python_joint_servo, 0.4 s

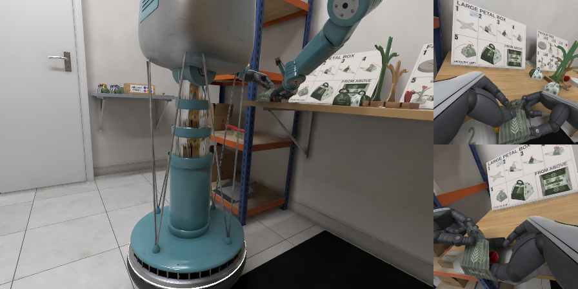R joints 38 43 -87 101 129 21 -11, 405 -35 800, 5 86 -50, 100 -6 0, 25, tips 15 19 124, 15 74 125, 6 44 74. L joints 11 31 -41 109 39 -28 53, 405 17 844, -5 -83 -56, -100 6 0, 0, tips 17 -39 123, 16 -56 124, 7 -44 66. Torso joints 329. Base. Camera -379 -714 785, 56 80 -21, 83 -56 5
right.servo_j([0.659, 0.745, -1.514, 1.754, 2.254, 0.373, -0.189])
right.gripper.move(0.025)
right.move_thumb(0.015, 0.019, 0.124)
right.move_index(0.015, 0.074, 0.125)
right.move_middle(0.006, 0.044, 0.074)
left.servo_j([0.194, 0.537, -0.719, 1.896, 0.684, -0.496, 0.930])
left.gripper.move(0.000)
left.move_thumb(0.017, -0.039, 0.123)
left.move_index(0.016, -0.056, 0.124)
left.move_middle(0.007, -0.044, 0.066)
torso.move(0.329)
base.move(0.000, 0.000, 0.000)

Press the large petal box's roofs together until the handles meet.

right.gripper.move(0.027)
right.move_thumb(0.015, 0.018, 0.125)
right.move_index(0.015, 0.076, 0.125)
left.move_thumb(0.016, -0.041, 0.123)
left.move_index(0.016, -0.054, 0.123)
left.move_middle(0.007, -0.045, 0.066)
